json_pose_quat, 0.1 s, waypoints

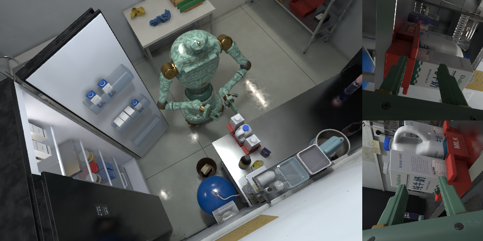R 504 -63 923, 89 46 -1, 19 -37 -91, 46. L 511 99 869, 100 -6 1, -1 1 100, 46. Base. Camera 1092 -397 2518, -41 4 -91, 44 88 -16
{"right": {"position": [0.504, -0.063, 0.923], "rotation": [0.511, -0.672, 0.229, -0.485], "gripper": 0.046}, "left": {"position": [0.511, 0.099, 0.869], "rotation": [0.520, 0.509, 0.487, 0.484], "gripper": 0.046}, "base": [0.000, 0.000, 0.000]}

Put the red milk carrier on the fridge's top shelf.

{"right": {"position": [0.508, -0.045, 0.895], "rotation": [0.517, -0.604, 0.366, -0.484]}, "left": {"position": [0.510, 0.100, 0.869], "rotation": [0.520, 0.508, 0.486, 0.484]}, "base": [0.000, 0.000, 0.001]}
